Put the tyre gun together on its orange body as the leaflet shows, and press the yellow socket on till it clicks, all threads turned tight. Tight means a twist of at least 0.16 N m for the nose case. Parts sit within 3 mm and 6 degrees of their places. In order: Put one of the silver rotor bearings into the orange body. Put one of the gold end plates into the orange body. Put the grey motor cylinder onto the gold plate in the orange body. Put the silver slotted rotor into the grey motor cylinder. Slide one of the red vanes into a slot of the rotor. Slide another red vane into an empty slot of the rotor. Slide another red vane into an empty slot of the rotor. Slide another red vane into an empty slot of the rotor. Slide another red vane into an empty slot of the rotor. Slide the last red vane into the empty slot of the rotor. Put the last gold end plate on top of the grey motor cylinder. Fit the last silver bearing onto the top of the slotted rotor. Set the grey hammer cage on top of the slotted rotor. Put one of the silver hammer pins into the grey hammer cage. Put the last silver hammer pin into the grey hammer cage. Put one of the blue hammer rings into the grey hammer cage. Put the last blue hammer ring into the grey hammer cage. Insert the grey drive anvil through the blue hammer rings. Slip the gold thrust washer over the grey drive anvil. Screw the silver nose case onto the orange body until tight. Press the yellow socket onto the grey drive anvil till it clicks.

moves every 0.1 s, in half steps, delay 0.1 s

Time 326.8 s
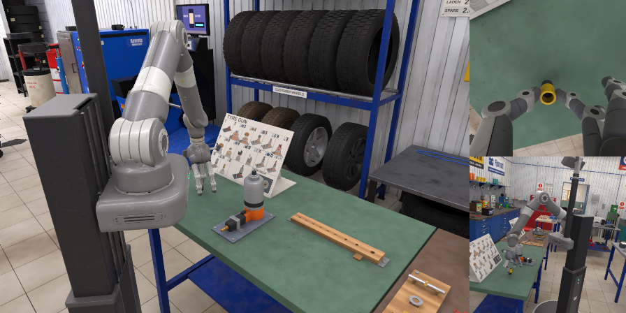C524 R461670582500600500535500406021t500477675i530601673m500521677r470599673e451519527

hold
hold
R500482498
R504464494
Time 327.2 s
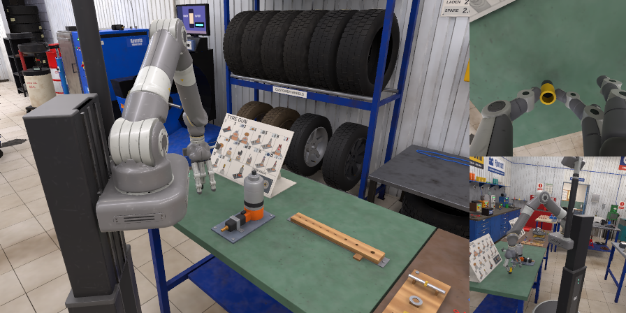C524 R461669582500600500535500406021t500477675i530595676m500521677r470595676e451518527

R515444487
R525428477
R538422466498500502500
R550424456
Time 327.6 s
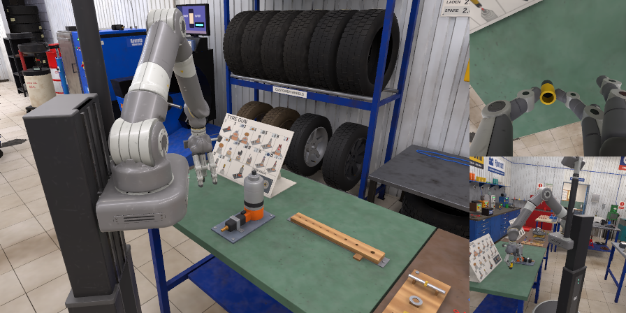C524 R464657579500600500535500406021t500477675i530595676m500521677r470595676e451510520

R558430449498500500500
R561438445
R563444443496500500500
R567448441
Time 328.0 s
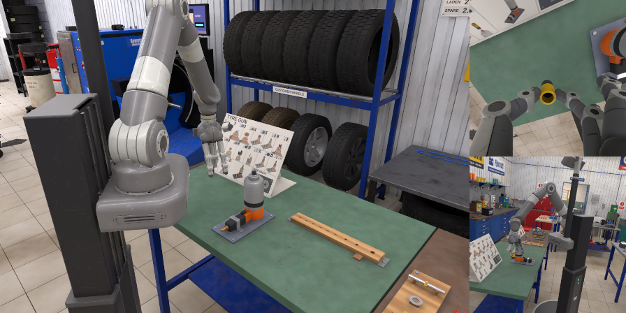C524 R476642568500600500535500406021t500477675i530595676m500521677r470595676e456498507

R571452439
R571454437
R571458437496500500500
R571462435
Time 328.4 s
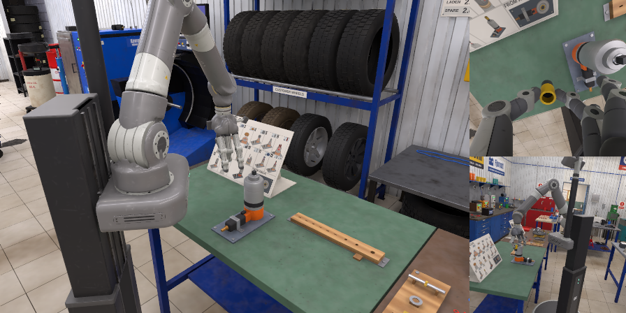C524 R492631554500600498535499406021t500477675i530595676m500521677r470595676e460490494

R573466435
R573470435
R565478441
R554488452498500500500
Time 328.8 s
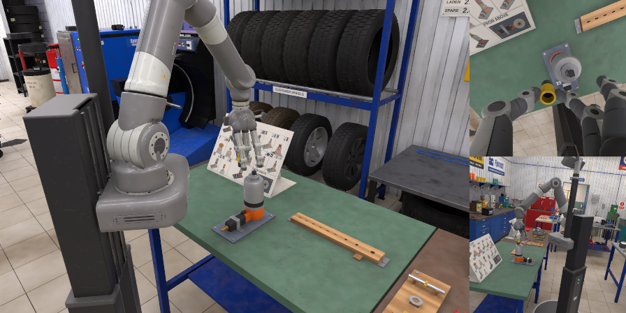C524 R508623540500600497535497406021t500477675i530595676m500521677r470595676e464486485

R536498468
R521504481
R510504490498502500500
R502502498
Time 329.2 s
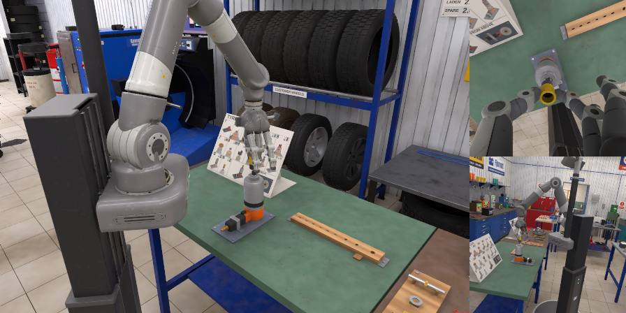C524 R517622532500600497535497406021t500477675i530595676m500521677r470595676e466486482

hold
hold
R500502500
R502506502
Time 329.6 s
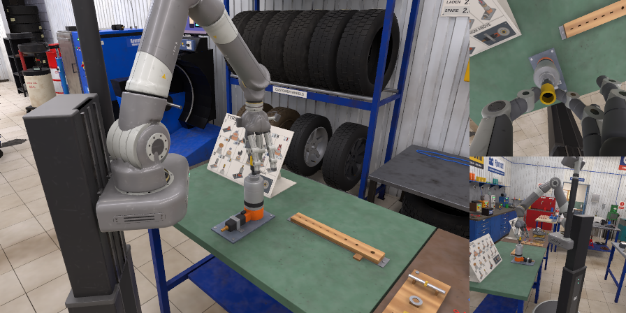C524 R517622531500600496534496406021t500477675i530595676m500521677r470595676e466486482

R502508502
R500506500
R500506500
R500506500
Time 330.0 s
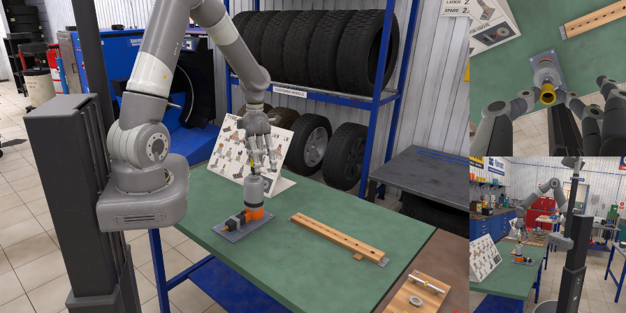C524 R517624532500600496534496406021t500477675i530595676m500521677r470595676e467487483

hold
hold
R498504498500478500500
R498504500500456500500
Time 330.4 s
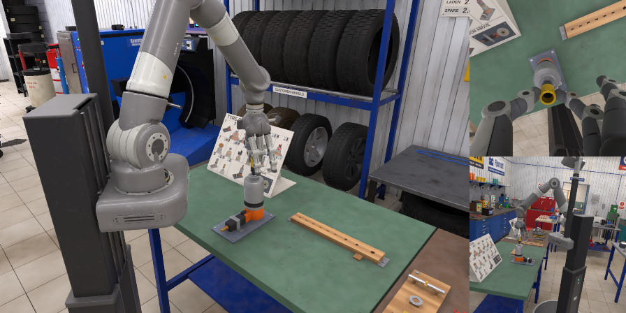C524 R517624532500600496534496406021t500477675i530595676m500521677r470595676e467487484

R500504500500448500500
R500504498500448500500
R498504498500448500500
R498504498500448500500
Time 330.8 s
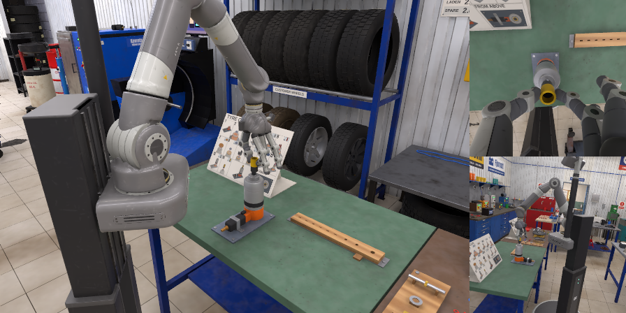C524 R517624532502600496566496425021t500477675i530595676m500521677r470595676e468487482

R498504498500450500500
R500504498500450500500
R500504498500448502500
R498504498498448502500
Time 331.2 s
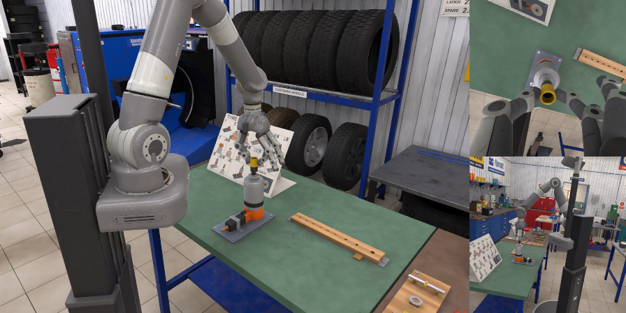C524 R517624532503600497590496456021t500477675i530595676m500521677r470595676e469486480

R498504498498448500500
R498504498500448500500
R500504496500450500500
R502506496500450500500
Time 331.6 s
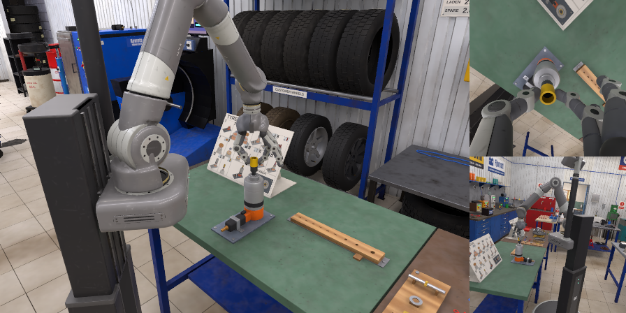C524 R517624532504600498600496494021t500477675i530595676m500521677r470595676e471486478

R500506498500448500500
R500504498500448500500
R500504498500450500500
R500504496500456500500
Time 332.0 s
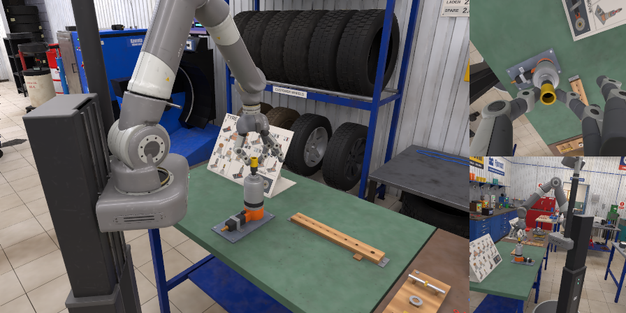C524 R517624532504600500594496533021t500477675i530595676m500521677r470595676e472486476

R500504498500484500500
R500504498500512500500
R500504498500516500500
hold
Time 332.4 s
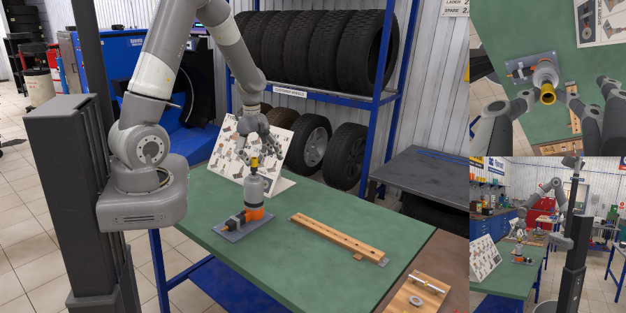C524 R517624532504600501589496545021t500477675i530595676m500521677r470595676e473485475

hold
R500504498498496500500m500465483
R500504498498476500500
R500504498500456500500
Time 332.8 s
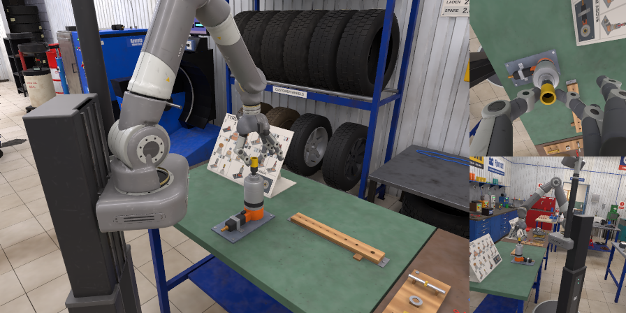C524 R517624532504600500590496544021t500477675i530595676m500521677r470595676e473486475

R500504496500448500500
R500504496500446500500
R500506498500446500500
R500504498500446500500
